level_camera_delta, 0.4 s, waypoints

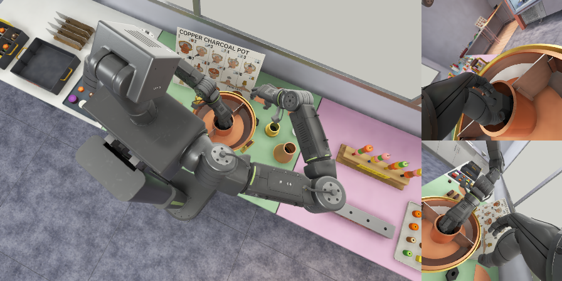R 186 895 398, -6 100 6, -69 -9 72, 47, tips 13 9 105, 20 69 106, 5 69 106, -8 34 55, -18 33 50. L 55 1064 380, 12 99 0, -68 8 73, 38, tips 13 -13 104, 20 -64 105, 5 -64 105, -9 -36 47, -18 -36 43. Base. Camera 1228, 0 96 26, 100 0 0

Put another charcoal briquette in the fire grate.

R500500500500500500501t500500500i500500500m500500500r500500499l500500500 L500507500500500500485t501484497i499506499m500508498r500500500l500500500 B500500500
